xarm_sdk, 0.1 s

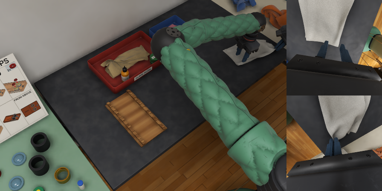R 523 -522 25, 26 0 -97, 94 -23 25, 3. L 589 -309 49, 2 0 -100, -97 23 -2, 39. Base. Camera 106 683 1091, 46 -37 -81, -62 -78 0
right.set_servo_cartesian([523.0, -522.4, 24.8, 165.5, -3.5, 77.4])
right.set_gripper_position(21)
left.set_servo_cartesian([589.1, -309.0, 48.6, -179.1, 0.3, -103.3])
left.set_gripper_position(300)
base.move(0.0, 0.0, 0.0)

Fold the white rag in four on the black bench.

right.set_servo_cartesian([522.9, -522.5, 24.8, 165.5, -3.5, 77.4])
right.set_gripper_position(25)
left.set_servo_cartesian([588.3, -313.8, 40.9, -178.8, 0.3, -103.6])
